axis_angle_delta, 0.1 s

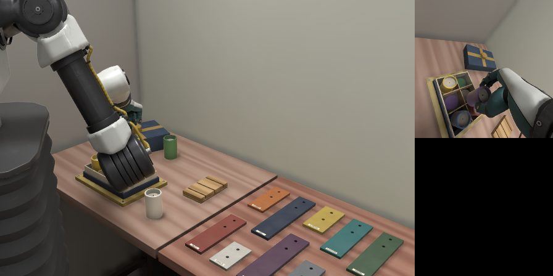R 329 -321 159, 0 -1 -100, 96 -27 0, 38, tips 15 19 124, 24 72 126, 6 73 125, -10 43 56, -22 41 51. Base. Camera -1008 -323 758, 89 -16 -42, -18 -98 0

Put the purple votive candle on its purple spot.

position: -0.8 3.6 -0.6; rotation: 0.04 -0.01 1.00 6.5; gripper: 2.4; thumb: 0.1 1.4 -0.2; index: -0.1 -0.9 -0.2; middle: 0.0 -0.6 -0.2; ring: 0.0 0.0 0.0; little: 0.0 0.0 0.0
base: 0.0 0.0 0.0
